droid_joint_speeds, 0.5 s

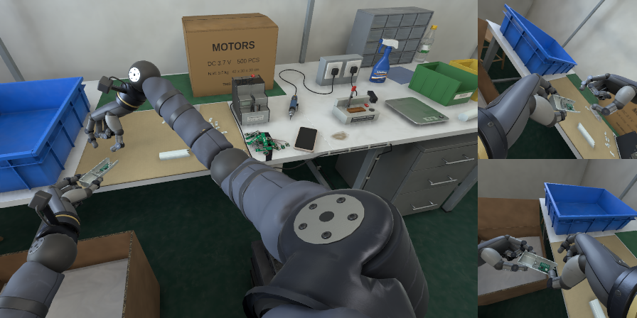R joints 56 32 -9 63 61 -87 -5, 672 -332 174, -9 42 -90, 98 22 0, 29, tips 18 18 115, 15 79 119, 6 44 74, -10 40 66, -21 39 60. L joints 52 -8 -67 59 -20 -22 149, 653 -257 131, 24 -95 -18, -97 -24 0, 17, tips 15 -24 124, 15 -67 125, 6 -45 63, -10 -43 56, -22 -42 51. Torso joints 607. Camera 95 -72 578, 40 -65 -65, -85 -53 0

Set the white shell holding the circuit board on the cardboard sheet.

[0.00, 0.00, 0.00, 0.00, 0.00, 0.00, 0.00, 0.25, -0.005, -0.037, -0.002, 0.001, 0.030, -0.003, 0.000, 0.000, 0.000, 0.000, 0.000, 0.000, 0.000, 0.000, 0.000, 0.00, 0.00, 0.00, 0.00, 0.00, 0.00, 0.00, 0.97, 0.000, 0.000, 0.000, 0.000, 0.000, 0.000, 0.000, 0.000, 0.000, 0.000, 0.000, 0.000, 0.000, 0.000, 0.000, 0.000]
